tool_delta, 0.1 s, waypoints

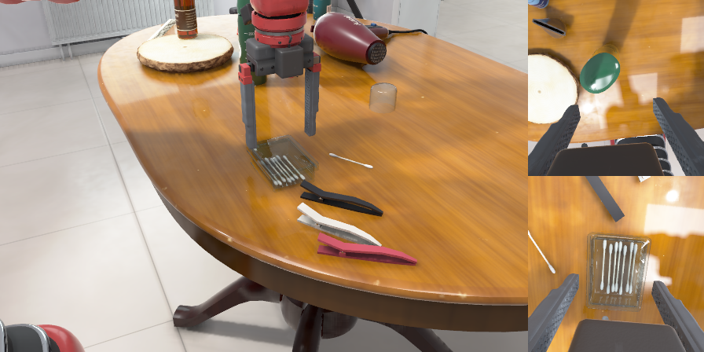R 14 355 689, 0 100 0, -93 0 -37, 80. L -57 125 1024, 0 100 0, 38 0 -92, 80. Camera 422, -2 53 85, 100 3 0

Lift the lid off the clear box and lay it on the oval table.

R500500525500501499500 L500501500500500500500
